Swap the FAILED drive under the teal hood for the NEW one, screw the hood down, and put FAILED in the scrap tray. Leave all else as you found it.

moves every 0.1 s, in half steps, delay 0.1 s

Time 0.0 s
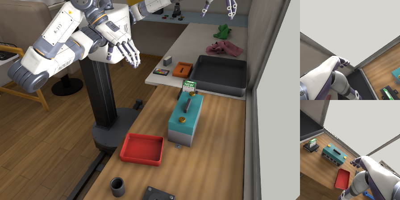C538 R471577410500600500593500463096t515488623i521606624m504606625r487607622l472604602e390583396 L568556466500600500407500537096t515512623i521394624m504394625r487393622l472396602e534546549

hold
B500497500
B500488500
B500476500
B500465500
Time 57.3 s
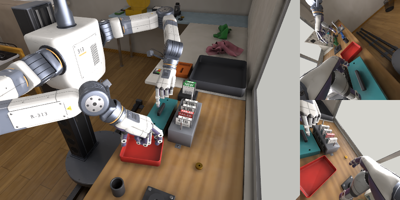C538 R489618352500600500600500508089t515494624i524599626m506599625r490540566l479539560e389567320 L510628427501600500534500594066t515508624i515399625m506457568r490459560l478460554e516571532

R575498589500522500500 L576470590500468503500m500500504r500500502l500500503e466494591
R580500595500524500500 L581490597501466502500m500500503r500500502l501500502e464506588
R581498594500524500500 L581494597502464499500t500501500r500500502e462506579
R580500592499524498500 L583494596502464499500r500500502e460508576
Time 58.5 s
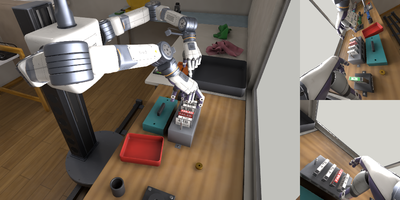C538 R532622403499600500593501464089t515494624i524599626m506599625r490540566l479539560e454552354 L542621465500600500486500599067t515509624i515398625m506457574r490460566l478461559e502572560

hold
R500502500500500500500
hold
hold
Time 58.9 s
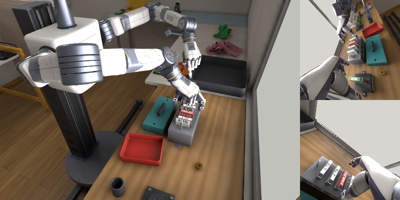C538 R533626404500600500593500462089t515494624i524599626m506599625r490540566l479539560e455553355 L542621465500600500486500599067t515509624i515398625m506457574r490460566l478461559e502572560

Ri500501500m500499500
Rt501498500i498502500m499488500
Rt501496499i495504499m499461485
Rt500495499i492505498m500449461
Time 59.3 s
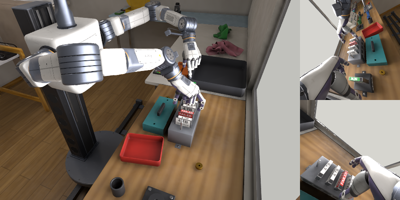C538 R533626404500600500593500463087t515493624i522601626m505590625r490540566l479539560e455553354 L542621465500600500486500599067t515509624i515398625m506457574r490460566l478461559e502572560

Rt500496499m501464455
Rm501486469
hold
Rm500499495
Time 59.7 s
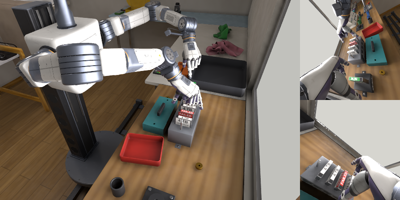C538 R533626404500600500593500463071t515488623i515605624m506544577r490540566l479539560e455553354 L542621465500600500486500599067t515509624i515398625m506457574r490460566l478461559e502572560

Rm500500498
R500504500t500504501i500496501
R500514500
R500524500t500505501i500493501
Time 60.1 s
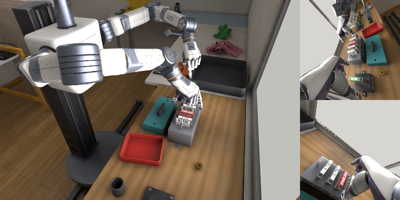C538 R533627404500600500593500462066t515491624i515602625m506543575r490540566l479539560e455553354 L542621465500600500486500599067t515509624i515398625m506457574r490460566l478461559e502572560

R500532500t500504501i500494501m500500499
R500534500t500509502i500491502m500500498r500500498l500501499
R500536500t500502501i500497501m501500500r500499500l500501500
R500530500t500506501i500494501m500500499r500500499l500500499
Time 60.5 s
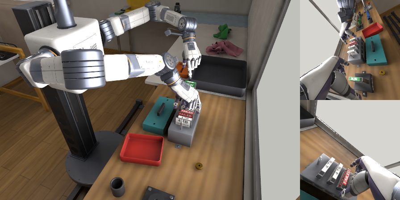C538 R533634403500600500593500463055t515498626i515593627m506543574r490540565l479540559e457557354 L542621465500600500486500599067t515509624i515398625m506457574r490460566l478461559e502572560

R500526500t500510501i500490501m500500497r500500497l500500497
R500518500t500512501i500488501l501500497
Ri500492500m500500497r500500497
Rm500500497r500500497l501501498
